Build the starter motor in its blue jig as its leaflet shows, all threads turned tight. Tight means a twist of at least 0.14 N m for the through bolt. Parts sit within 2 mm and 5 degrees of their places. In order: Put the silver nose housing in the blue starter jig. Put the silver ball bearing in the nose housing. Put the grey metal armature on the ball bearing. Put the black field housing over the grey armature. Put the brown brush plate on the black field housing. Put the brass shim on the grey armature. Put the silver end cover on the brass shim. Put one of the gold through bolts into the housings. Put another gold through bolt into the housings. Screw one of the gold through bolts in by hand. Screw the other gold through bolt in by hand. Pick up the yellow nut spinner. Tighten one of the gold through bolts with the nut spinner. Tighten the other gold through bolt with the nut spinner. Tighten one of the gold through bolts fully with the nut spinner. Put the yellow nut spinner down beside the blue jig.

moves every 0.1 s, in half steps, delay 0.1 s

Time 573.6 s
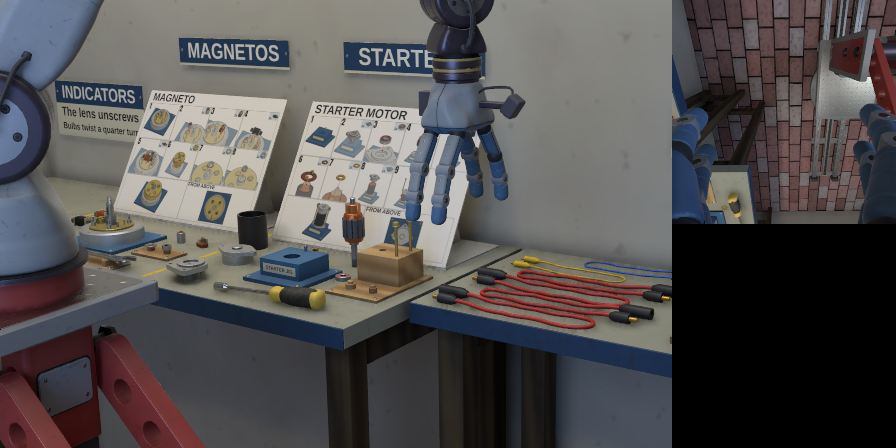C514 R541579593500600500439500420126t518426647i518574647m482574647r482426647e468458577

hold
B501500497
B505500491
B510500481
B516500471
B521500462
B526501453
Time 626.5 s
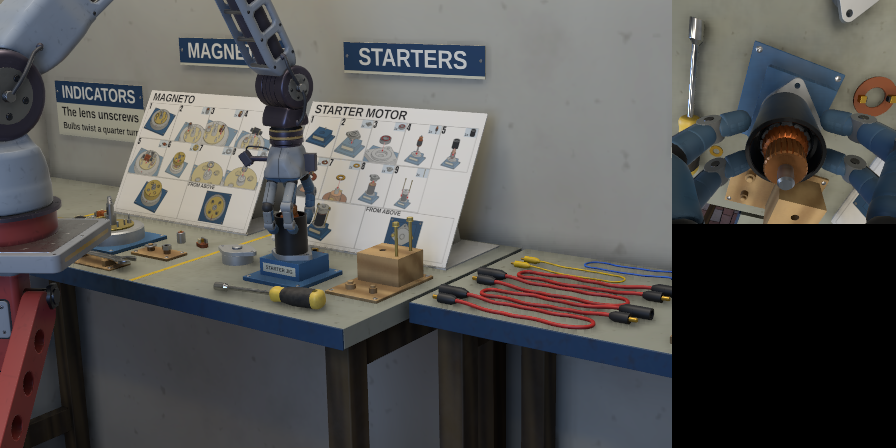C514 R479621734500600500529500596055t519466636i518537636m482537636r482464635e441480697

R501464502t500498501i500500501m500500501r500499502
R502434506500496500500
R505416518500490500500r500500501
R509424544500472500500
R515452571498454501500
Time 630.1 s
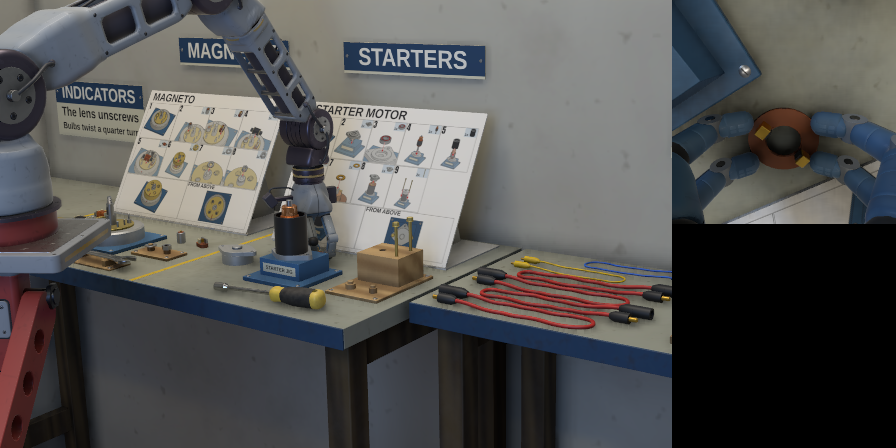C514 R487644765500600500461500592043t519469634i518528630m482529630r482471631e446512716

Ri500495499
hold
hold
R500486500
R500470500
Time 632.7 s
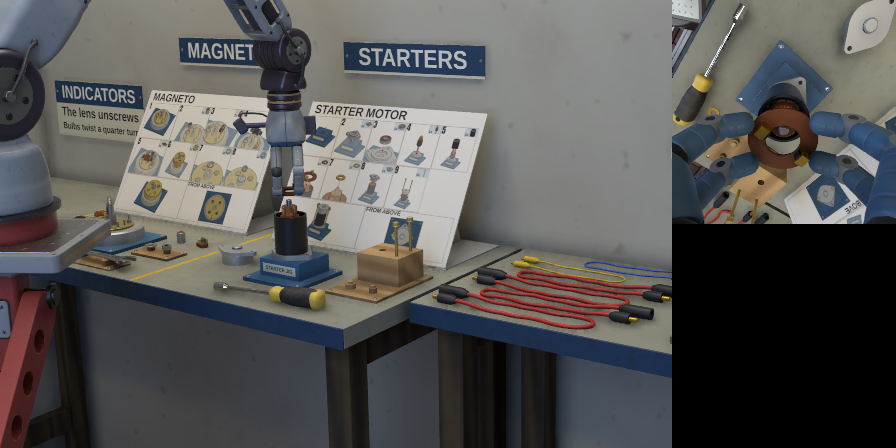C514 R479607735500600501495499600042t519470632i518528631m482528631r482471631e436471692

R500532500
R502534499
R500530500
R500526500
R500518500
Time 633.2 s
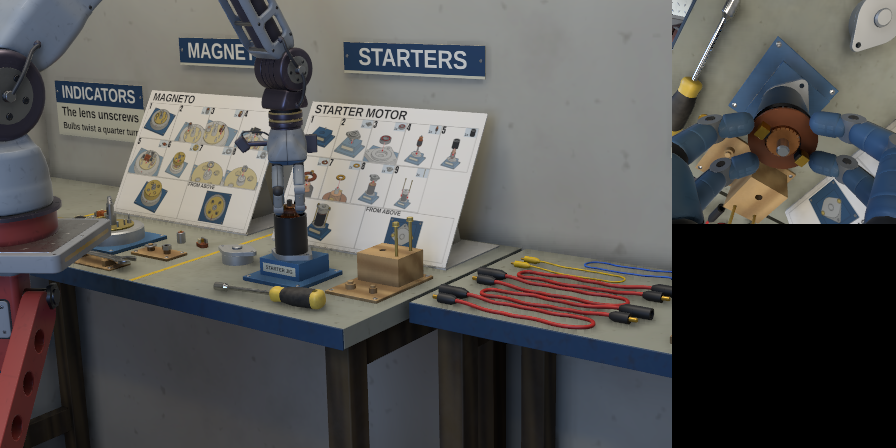C514 R479614735500600501495499600042t519470632i518528631m482528631r482471631e439476694

R500510500
R500504500
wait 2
Ri500498499m500497499r500503499
Rt500499500i500499500m500499500r500500501
Ri500501500m500501500r500499500
hold
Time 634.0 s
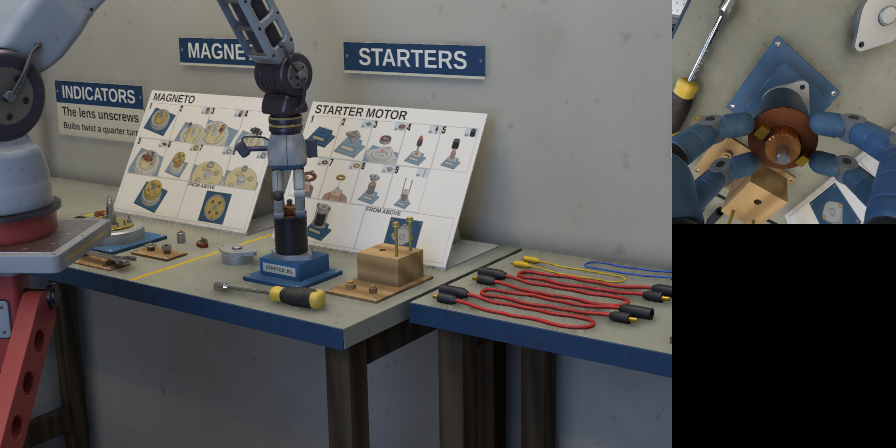C514 R479615735500600501495499600042t519470631i518528631m482528631r482470631e439476695

Rt500498500i500502500m500502500r500498500
Ri500502500m500502500r500498500
Rt500493505i500506502m500506503r500493505
Rt500492506i500507504m500506504r500492507
Rt500496503i500505504r500496504
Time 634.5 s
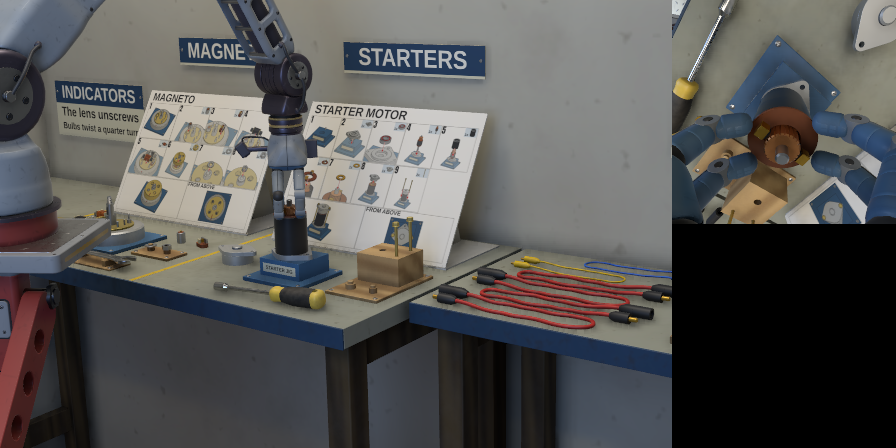C514 R479616735500600501495499600051t519465634i518532632m482533633r482466633e439477695

Rt500501500
R500492500r500502499
R500478500
R507456496499498498500t500506495i500496495m500496495r500504495
R515436486500494496500t500509495i500493495m500492495r500507495
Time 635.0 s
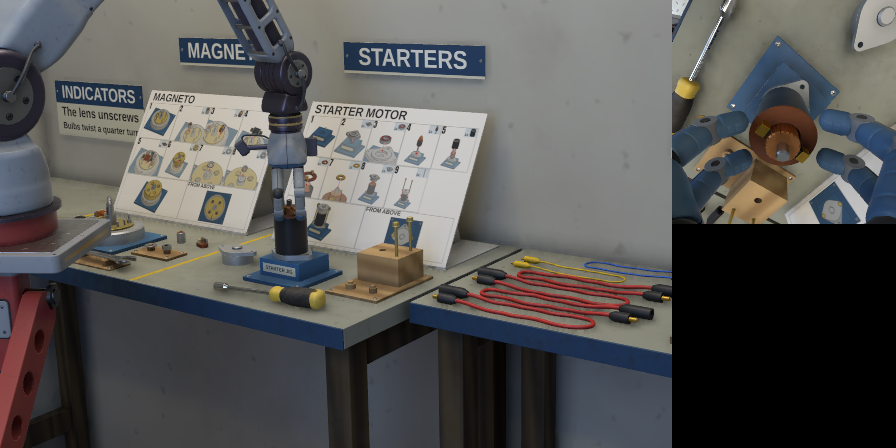C514 R479614735500600501495499600055t519465635i518536635m482536635r482464635e439475694

R530434469501486490500t500510496i500490496m500490496r500509496
R546454446501474483500i500494499m500496499r500509499
R559486429500464478500t500504500i500496500m500496500r500504500
R561512420500458474500i500499500m500499500
R555536419500454474500i500497500m500496500r500502500
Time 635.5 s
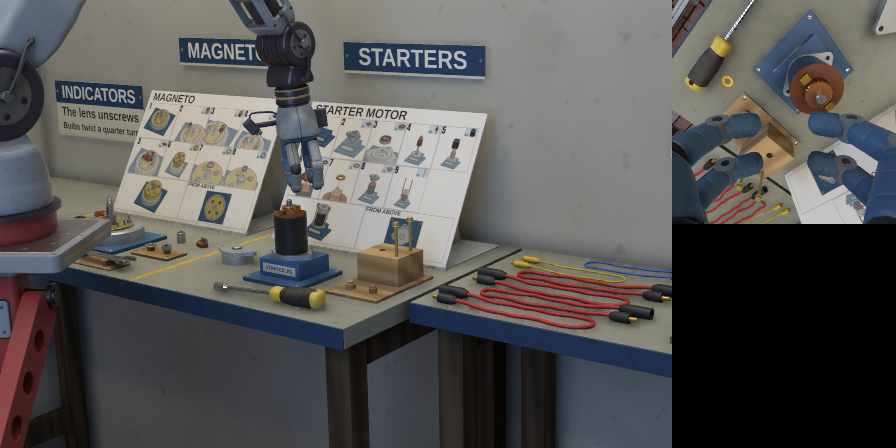C514 R489602725511599503478500598034t519476630i518526631m482527630r482475631e436466684

R544554424501448476500
R528572432504446481500
R507586445509446485500
R492594462511454488500
R480594480513466494500
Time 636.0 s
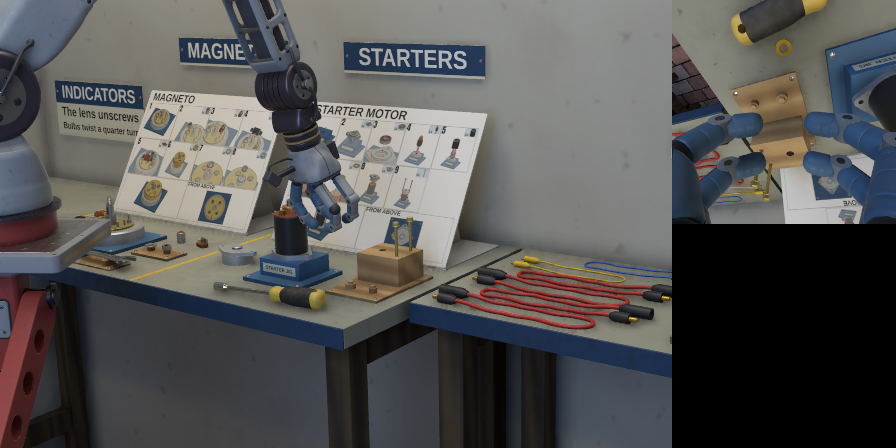C514 R498619706526595517435505576030t519477630i518523631m482523630r482477631e451474677

R478580492512478500500
R483558499508488502500
R491532501
R497514502
hold
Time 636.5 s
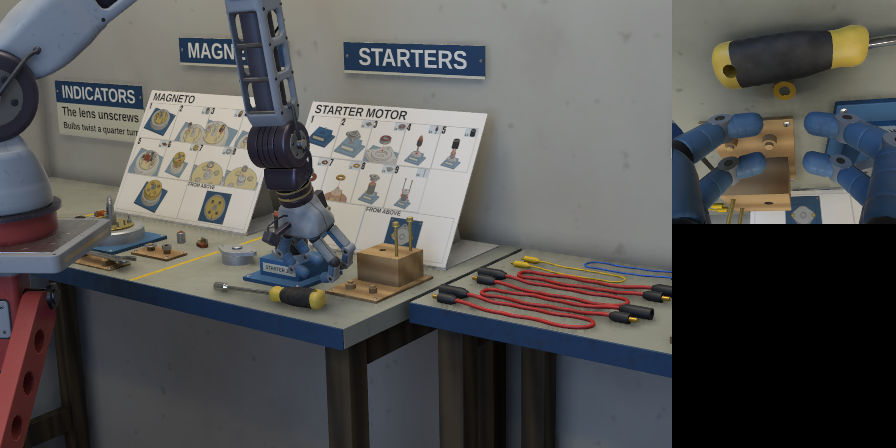C514 R494635705524593527425500566030t519477630i518523631m482523630r482477631e459484678

R498502501
hold
hold
hold
R502508499
R501518497
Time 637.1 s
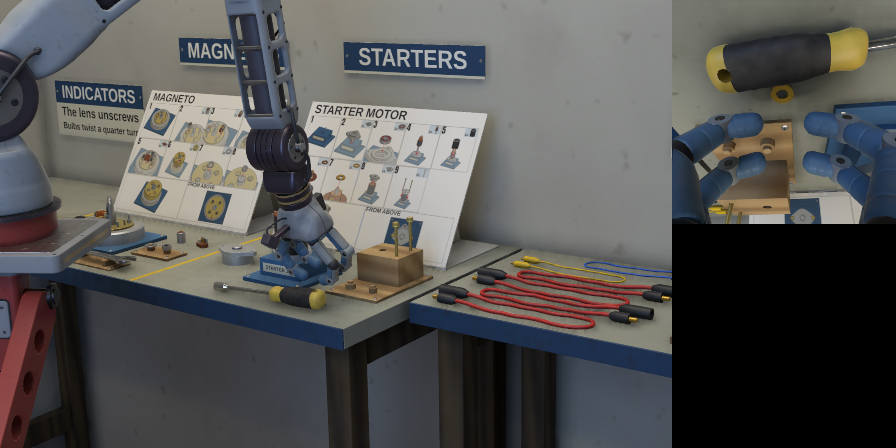C514 R493635705524593527425500566030t519477630i518523631m482523630r482477631e459485678

R499530498
R500536500501500502500
R501532502
R502522499
R500510500
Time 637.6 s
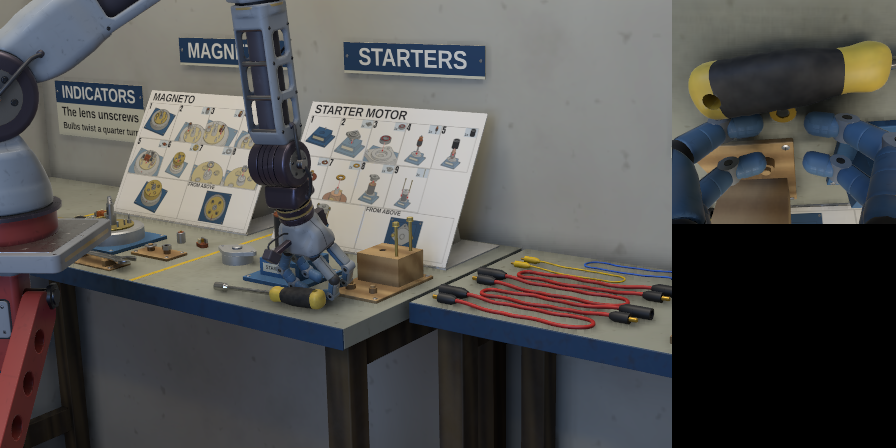C514 R494643705523593527425499566030t519477630i518523631m482523630r482477631e463491680

hold
Ri500498500m500498499r500503499
Rt500502499i500495498m500494498r500506497
Rt500504498i500491497m500491496r500509496
Ri500493498m500494498r500506498
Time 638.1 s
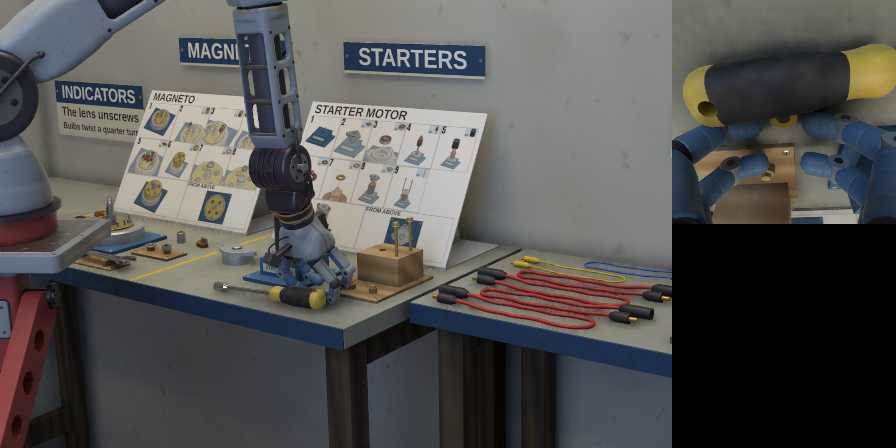C514 R494643705523593527425500566024t519479629i518519628m482518628r482482628e463492680

Rt500499502i500501502m500502502r500499502
Rt500501502i500501503m500500503r500500503
Rt500504503i500498503m500498503r500502503
Rt500504502r500504501
Rt500504501i500496501m500495500r500505500
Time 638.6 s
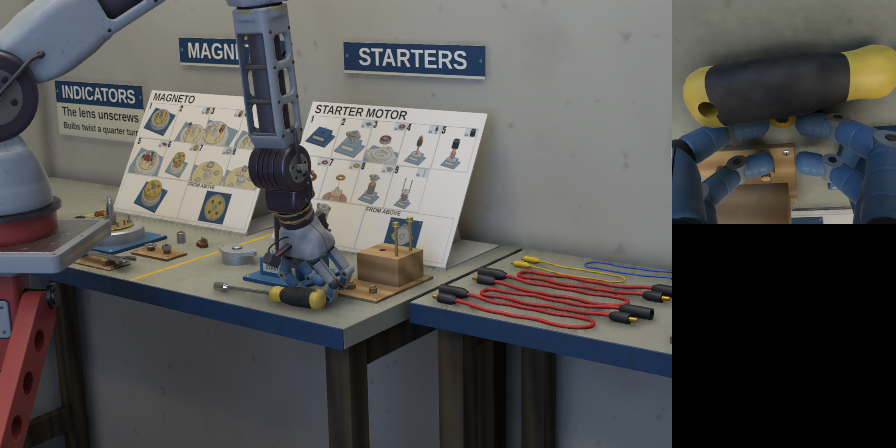C514 R494643705523593527425500566017t519483630i518516630m482515631r482485631e463491680

Rt499500500i500499500m500499499r500501499
Rt500502499i500496498m500497498r500503498
Ri500495497m500497497r500503497
Rt500504499i500494498m500496498r500504498
hold
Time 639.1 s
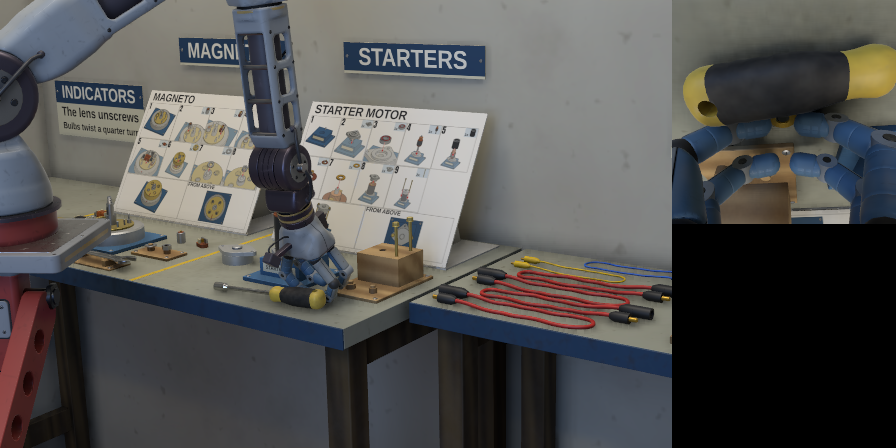C514 R494643705523593527425500566016t519483630i518516630m482511628r482490628e463491680

hold
R500488500
R503468501
R507434503499504498500t500503499i500495498m500501501r500499501
R512410507496508498500t500502498i500496498m500502501r500498501
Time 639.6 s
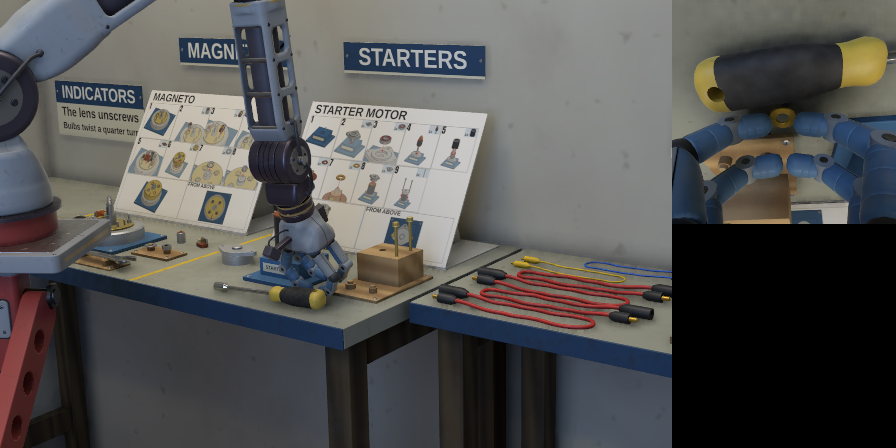C514 R494637705524593527425500567016t518484631i518515631m482509628r482491628e460486678

R510396515493516500500
R505398523491522501500
R498406534494530502500t500502499
R494414542496536500500
R488420551497542502500
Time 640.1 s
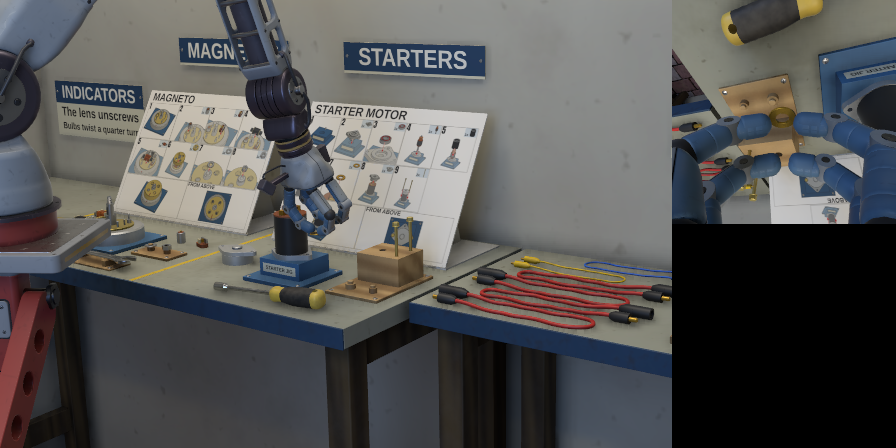C514 R495614710527595517439503579016t518483630i518515630m482511629r482489629e446470677

R482424557497546499500
R475436564501548497500
R472448568504550495500t500504498i499495498m500498500r500502500
R469466570507550496500t500505498
R468484568508546495500i499494497m500497499r500503499
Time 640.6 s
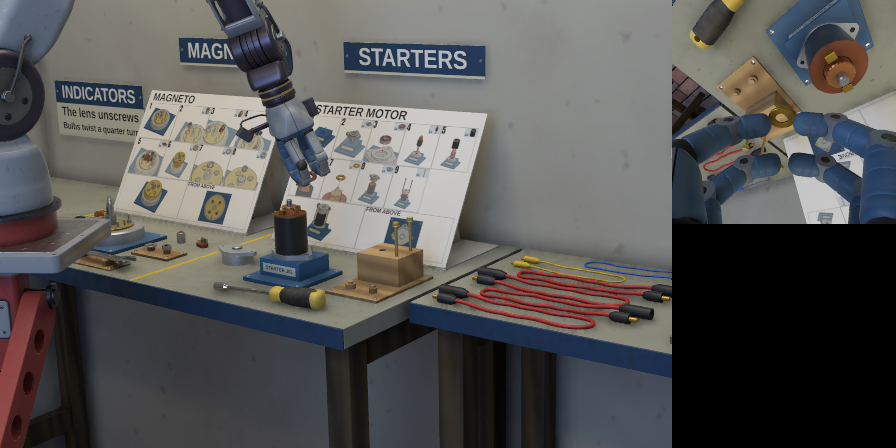C514 R489596727534594504480503598016t518484630i518515631m482510629r482490629e428461684

R473506551508532497500i499493497
R481520529504516500500i499493497
R490518511i499494497m500500501
R494510506503500501500t500503498i499495498m500502501r500498501
Ri499495498
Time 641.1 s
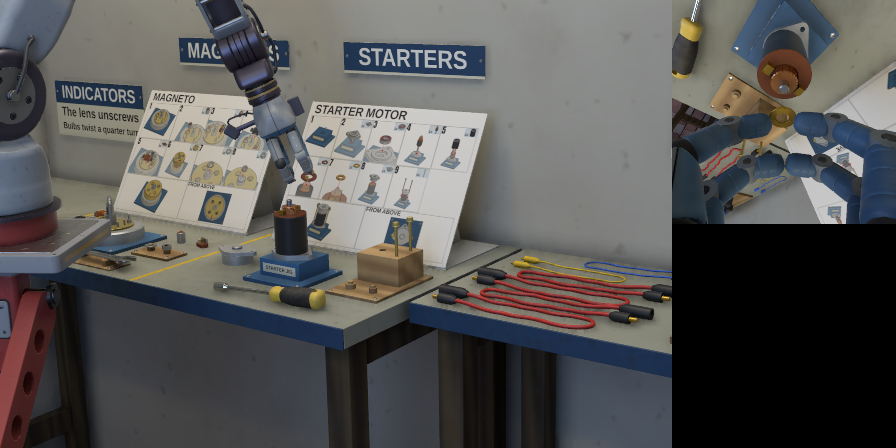C514 R485599735536593502495499600016t518484631i518515631m482509629r482492628e426464690

Ri499495498
Rt500503499i499495498
hold
hold
R498508501498500501500
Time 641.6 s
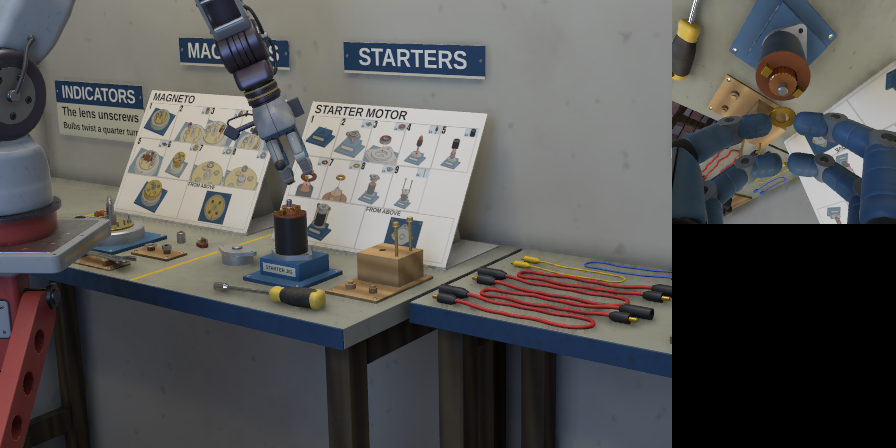C514 R485599735536593503495499600016t518484631i518515631m482510629r482490629e426464690

R497518499
R498532501
R498538501i499495498
R498536501i499495498
R500528500i499495498
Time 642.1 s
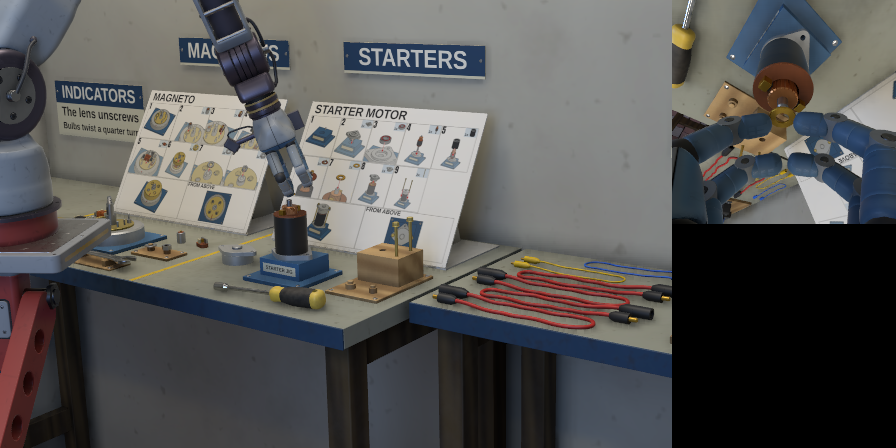C514 R484606735535594502495500600016t518484631i518515631m482510629r482490629e429468694

R500520500i499495498
R500518500i498495498
Ri498495498
Ri498495498
Ri498495498
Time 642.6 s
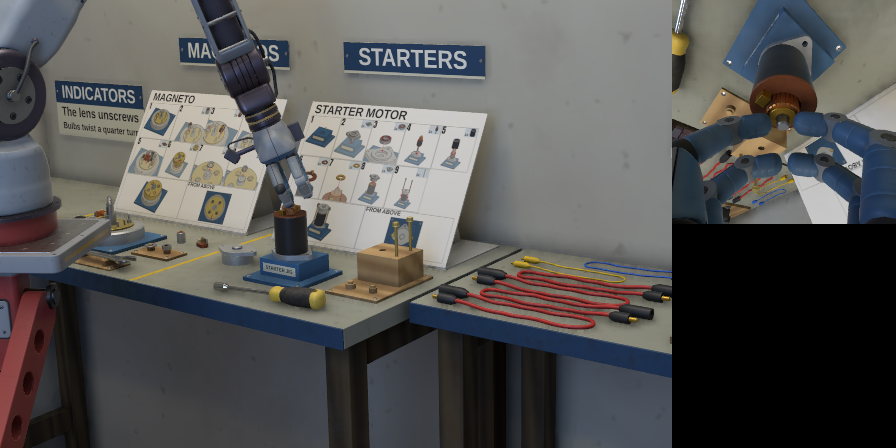C514 R484610735535594502495500600016t518484631i518515631m482510629r482490629e430470696

Ri498495498
Ri499496498
Rt500501499i499498499
Rt500499500i500501500
R500502500m500501500r500499500
Rt500499500m500502500r500498500
Rt500498500i500502500r500498500
Rt500496500i500504500m500503500r500497500
Rt500492501i500508501m500508501r500492501
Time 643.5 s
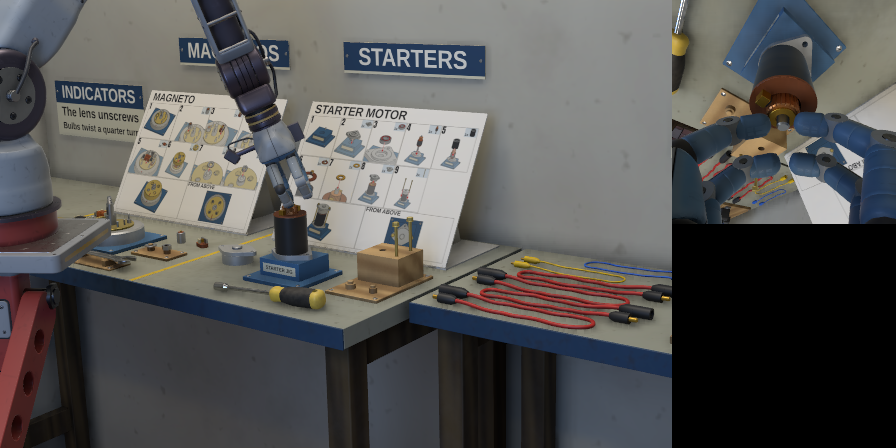C514 R484610735535594502495500600019t518482630i518517630m482512629r482488629e430470696

Rt500494501i500508501m500508501r500492501
Rt500499500i500507501r500493501
Ri500502500m500503501r500496501
Rt500502500i500498500m500502501
R500498500
R500488500t500501500m500501500
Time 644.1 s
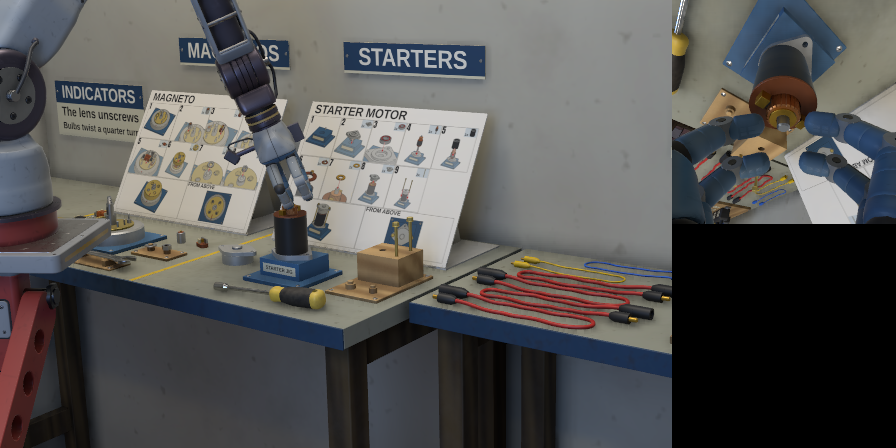C514 R484610735535594502495500600029t518478631i518523631m482520631r482480630e430470696

R498474501t500499500i500500499m500502500r500498500
R492468510499506503500t500496500i500504500m500505500r500495500
R478472521498514508500t500492500i500508500m500508500r500492500
R458494542500528514500t500490501i500510501m500510501r500489501
R439518556500538519500t500489506i500512506m500511506r500488506
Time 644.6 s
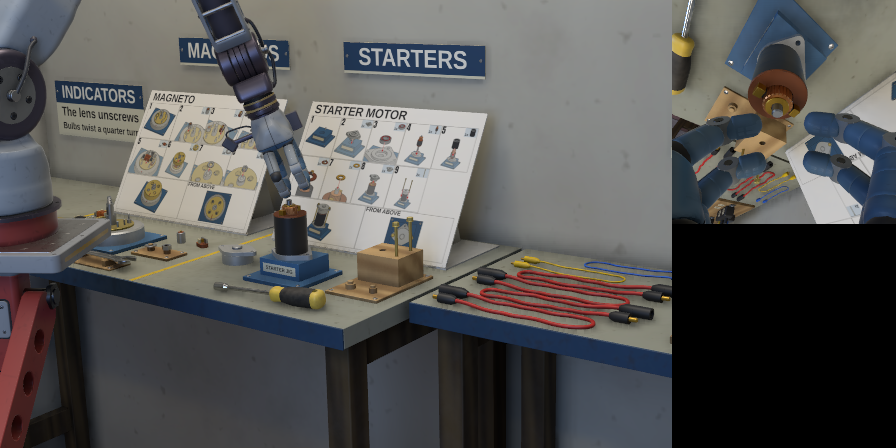C514 R481604738532595499501500600038t518473631i518526631m482526631r482474631e426468696

R431544566502544522500i500509506m500509506r500491506
R428554565505544523500r500495505
R428562565508544523500
R430566564510544522500
R436566560509540521500
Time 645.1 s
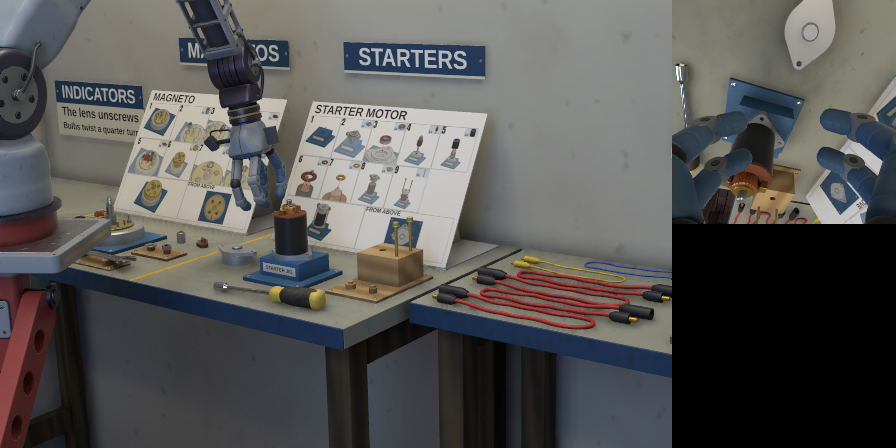C514 R463616754512599495539500592057t518464637i518537637m482537637r482463637e425480710

R445562552509536518500
R461548535509526513500
R477534520507514507500
R491518508504506502500
R496508505
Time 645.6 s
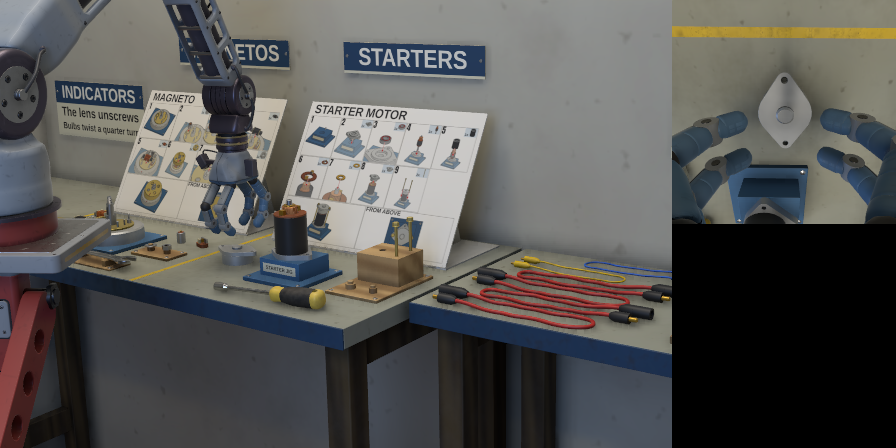C514 R452629764500600499560501580058t518464637i518537637m482537637r482463637e425489717

hold
R500500500
hold
hold
R502512499
R503524498
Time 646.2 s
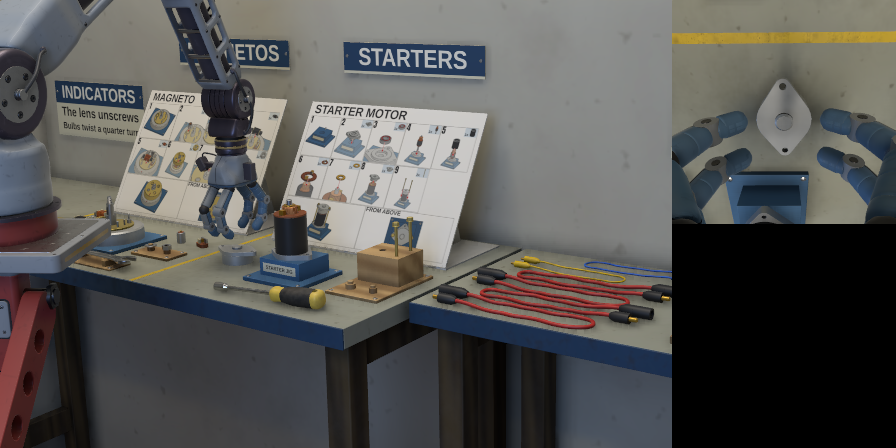C514 R452630764500600500560500580058t518464637i518537637m482537637r482463637e425490717

R502542499
R499552498
R499546498
R500530500
hold
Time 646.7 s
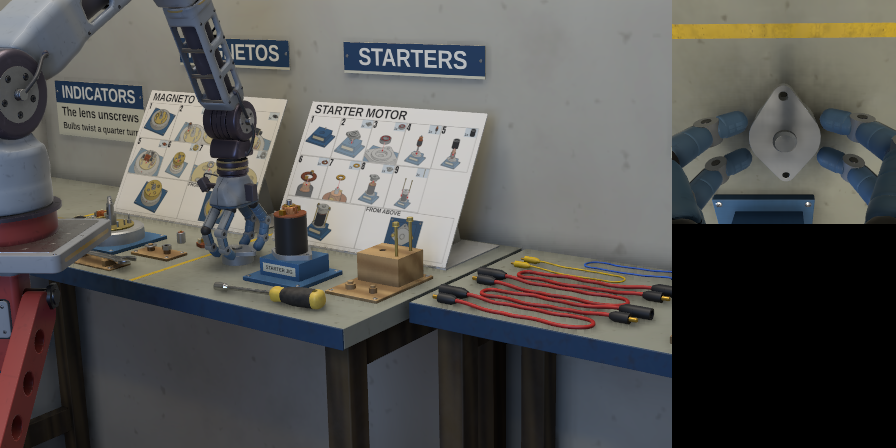C514 R452640764500600500560500580058t518464637i518537637m482537637r482463637e427497721

R501506502
hold
Rt500503495i500496495m500496495r500503495
Rt500507494i500493494m500493494r500507494
Rt500510495m500490495r500509494
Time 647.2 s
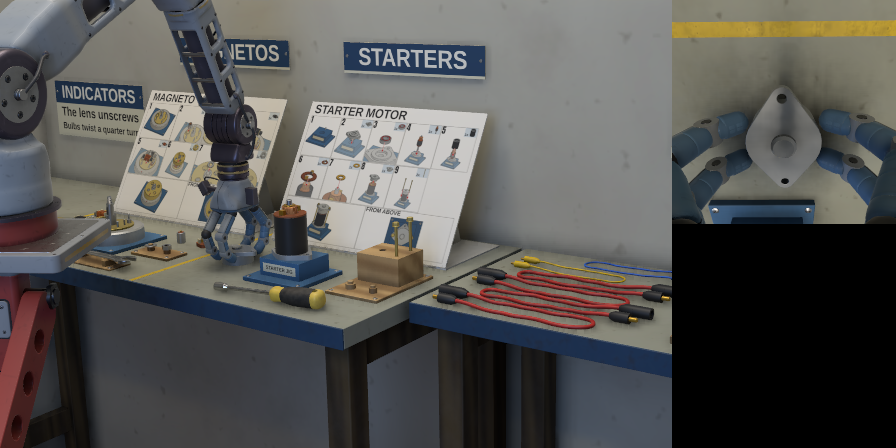C514 R452641764500600500560500580051t518467633i518533633m482533633r482467634e427498721

Rt500505499i500500499m500496498r500504497
Rt500498503i500496499r500502499
Rt500505501i500486496m500488496r500511497
Rt500513497i500477491m500479491r500520493
Rt500517495i500477490m500477490r500523491
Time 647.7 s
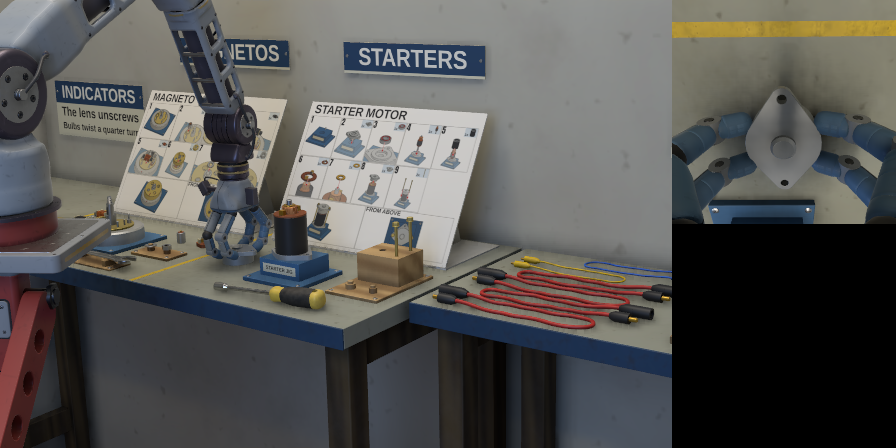C514 R452641764500600500560500580046t518468635i518530631m482530631r482469632e427498721

hold
hold
R500484500t500516494m500478491
R502464499
R506432494
R515410486
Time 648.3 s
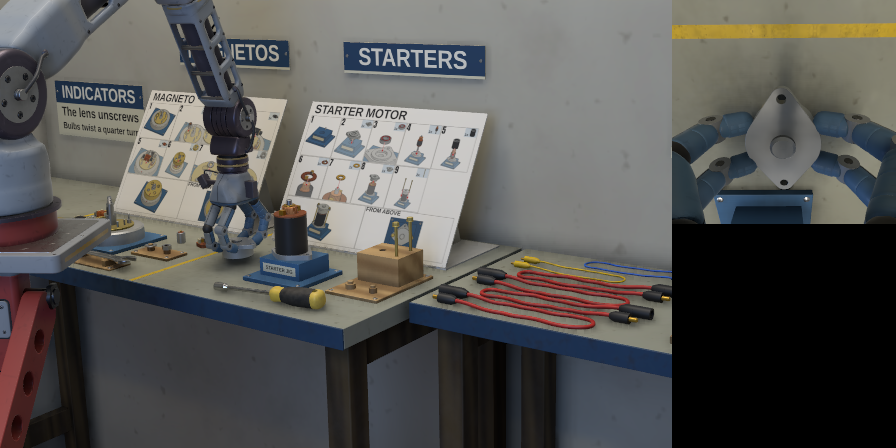C514 R452634764500600500560500580046t518469635i518530631m482530631r482470632e426492718

R526394474
R539394461
R547400448500502500500
R558408439
R565420432498502501500
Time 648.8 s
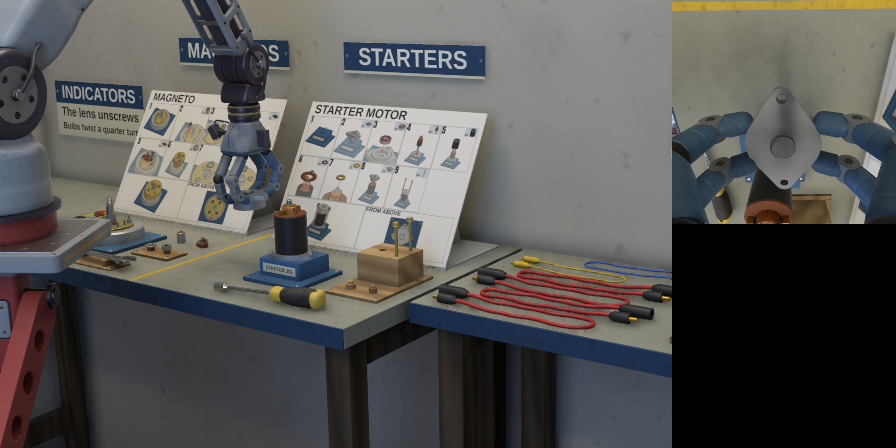C514 R462608753500600501561499580046t518469635i518530631m482530631r482470632e427474702

R571434426498502501500t500516493i500478491
R571456426498504501500
R564478433
R545502455
R523514476
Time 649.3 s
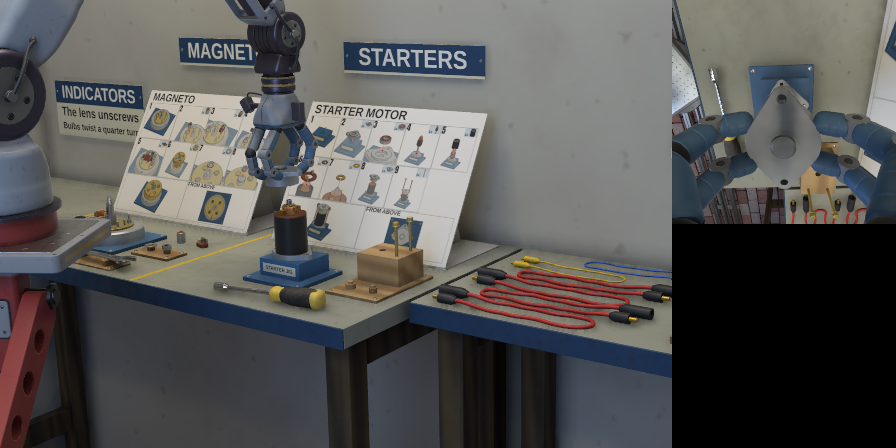C514 R478599736499600500562500578046t518469635i518530632m482530631r482470632e433468689

R509514492
R503508498
Rt500517492r500522491
hold
hold
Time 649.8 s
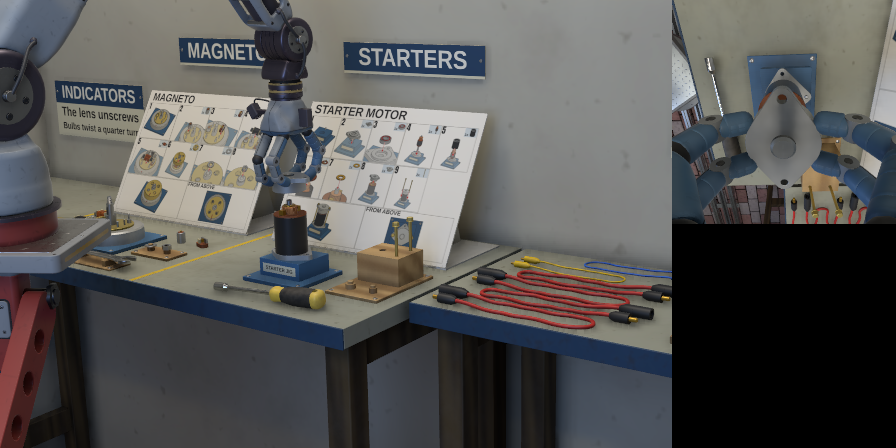C514 R480601735499600500562501578046t519469635i518531632m482530632r482470632e434469690

hold
R499508498
R498518497
R501532497
R502536499
R500532500
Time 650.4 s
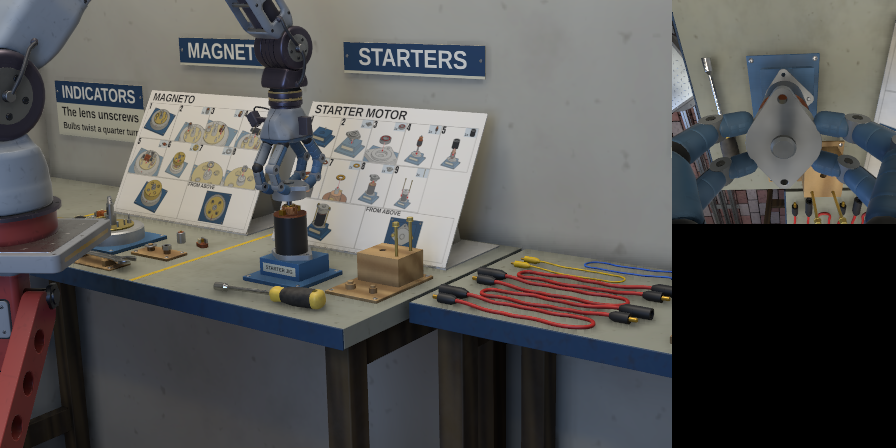C514 R480606735499600500562501578046t519469635i518531632m482530632r482470632e436472692

R499524498
R500520500
R500516500
hold
R500502500t500517491m500479492r500522492
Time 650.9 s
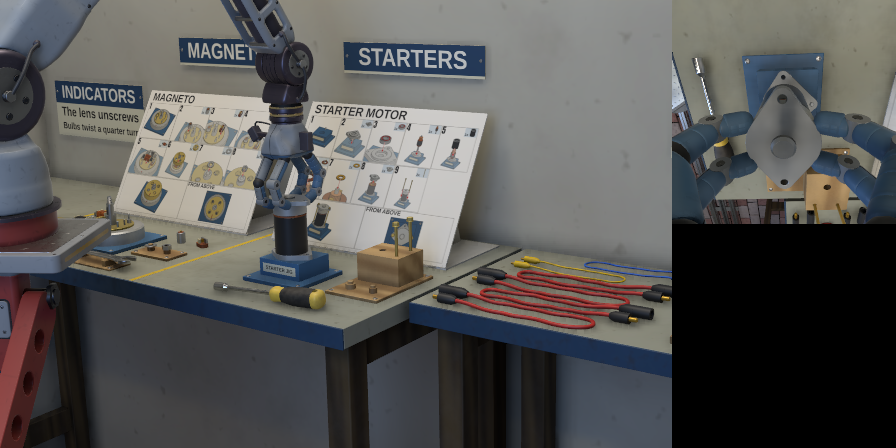C514 R479611734499600500562501578046t519469634i518531632m482530632r482470632e438474693

hold
hold
Rt500509496i500488497m500488497r500511497
Rt499500500i500499500m500499500r500501500
Rt500499501i500500501m500501500r500499500
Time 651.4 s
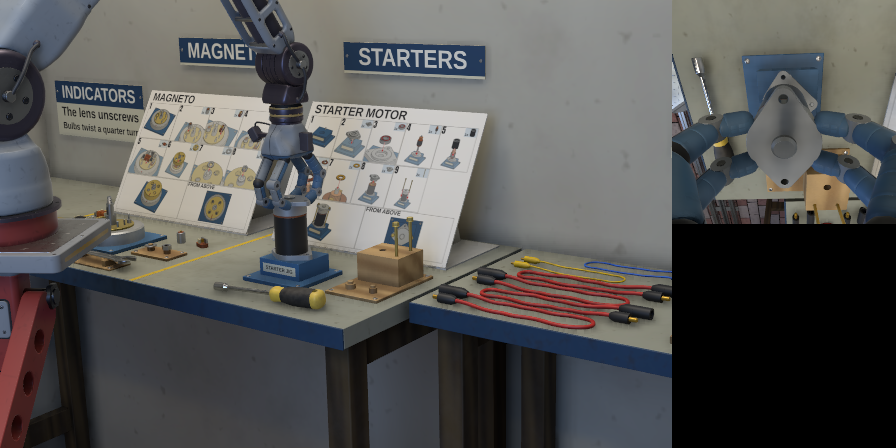C514 R480611735499600500562501578046t519469634i518531632m482530632r482470632e438474693

Ri500501502
R500502500t500500502m500501500r500499500
Rt500499502i500501503r500499500
Rt500497505i500503506m500503501r500497501
Rt500497504m500504501r500497501
Ri500501502m500503500r500498500
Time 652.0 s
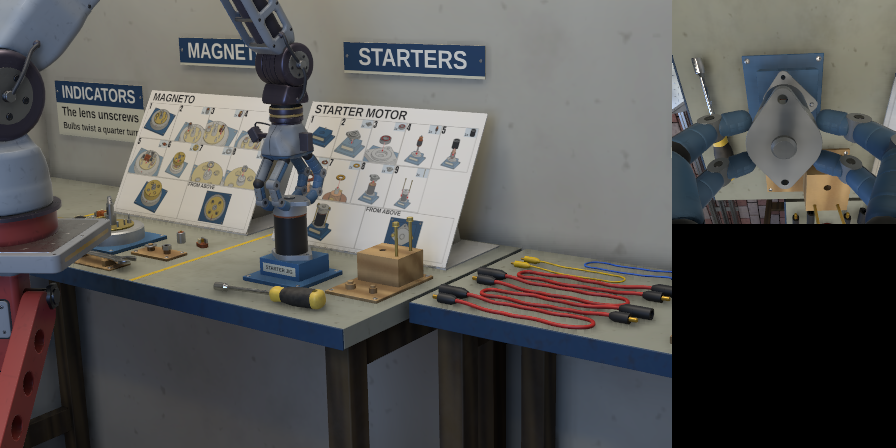C514 R480611735499600500562501578054t519466639i518535638m482533633r482467633e438474693

Rt500500498i500499498m500503503r500496503
R500492500t500500497i500499497r500497503
R500476500t500499497i500500498m500501503r500498503
R503460498500502500500t500504493i500500497m500494496r500506496
R512448492500504500500t500508494i500496494m500490495r500510495
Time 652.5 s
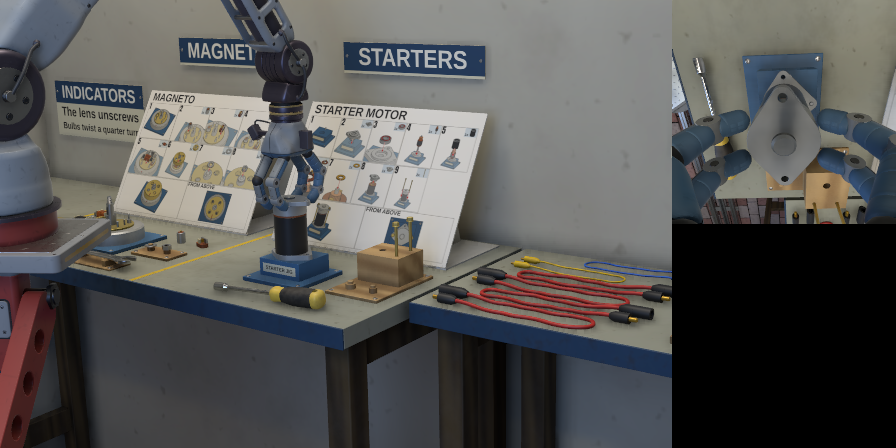C514 R480608735499600500562501578054t519465637i518535636m482537636r482463636e436472692

R535450480500510500500t500510495i500493494m500488495r500512495
R565466465499520498500t500507498i500490496m500490498r500510498
R593488452499528498500i500490499m500494499r500506499
R606504443499534498500t500502500i500490500m500495500r500505500
R612514437499536498500t500504500i500495500m500495500r500505500
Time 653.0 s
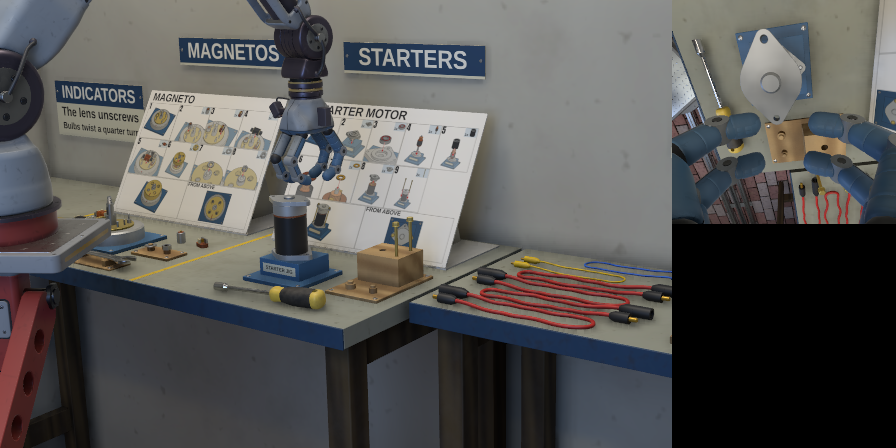C514 R494600726500600499574500567032t519476631i518524630m482523631r482477630e443472684

R612524437499534498500i500496500
R607530441499532498500
R598534449499530498500t500503500
R578530459499524498500t500500499i500498499m500497499r500503499
R551524472499516498500t500504498i500492497m500492497r500508497
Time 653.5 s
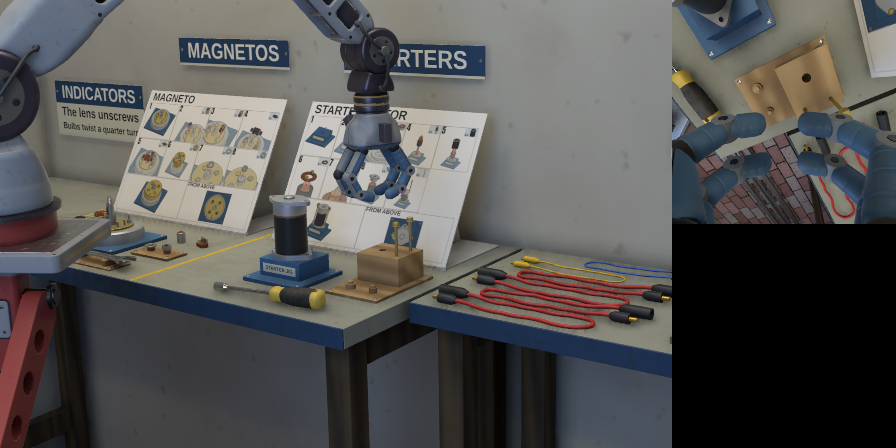C514 R519606713500600499589500545023t519480631i518518630m482518631r482481630e456481679

R526516485501508497500t500501500i500500501m500500501r500500501
Rt500503499i500497499m500498499r500502499
R502502499t500500501i500504501m500504501r500496501
R500500500i500503501m500503501r500497501
Ri500503501m500503501
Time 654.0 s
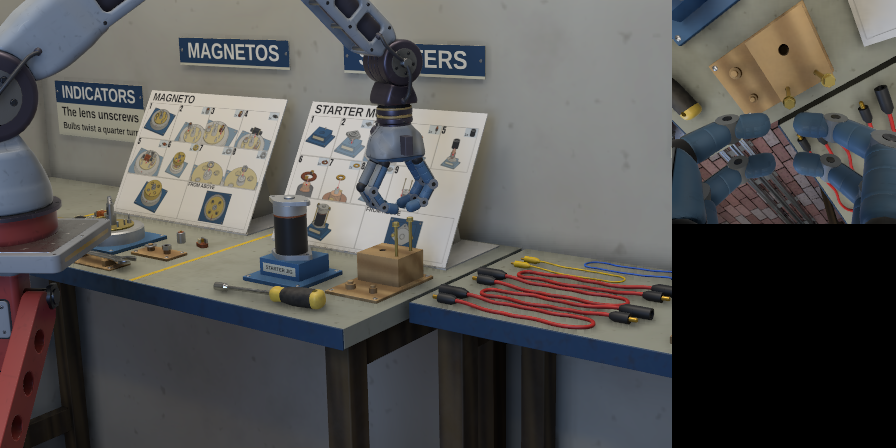C514 R526610709501600499592500538018t519483630i518516630m482516630r482484630e461486677

hold
hold
R503508505498498501500
R507518507498494501500
R508530509498492501500
R506532506500494500500
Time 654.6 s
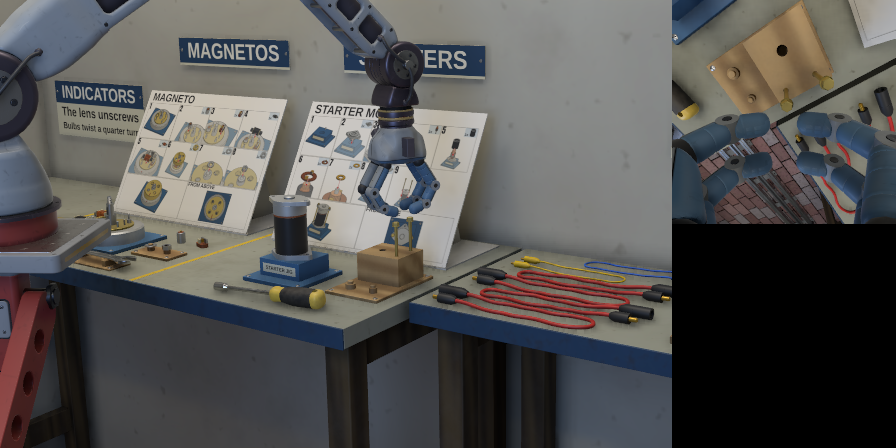C514 R527612710501600498591500541020t519482630i518518630m482518631r482482631e462489679

R502530503
R500524500
R500514500
hold
hold
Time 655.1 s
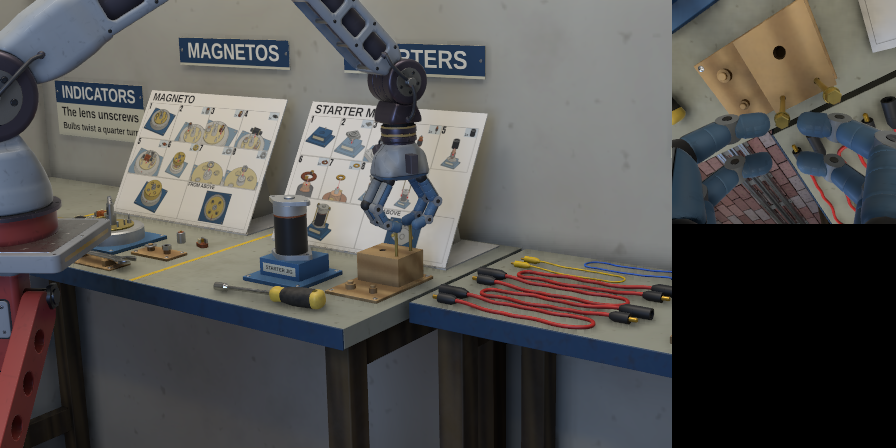C514 R528618710501600498591500543020t519482630i518518630m482518631r482482631e464492680

Rt500502500i500498500m500498500r500502500
Rt500506500i500495500m500495500r500505500
Rr500505500
Ri500495500m500495500r500505500
Rt500503500i500495500m500495500r500505500
Ri500495500m500495500r500505500
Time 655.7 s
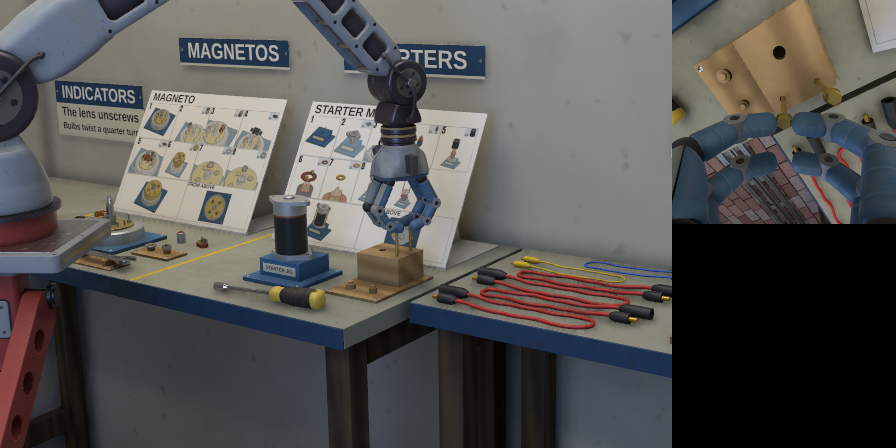C514 R528618710501600498591500543010t519488630i518513630m482513631r482487631e464492680

Rt500498500i500501500m500495500r500505500
Ri500501500m500495500r500505500
Rm500495500r500505500
Rt500504498i500493497m500496497r500504497
Rt500509496i500487493m500491493r500509493
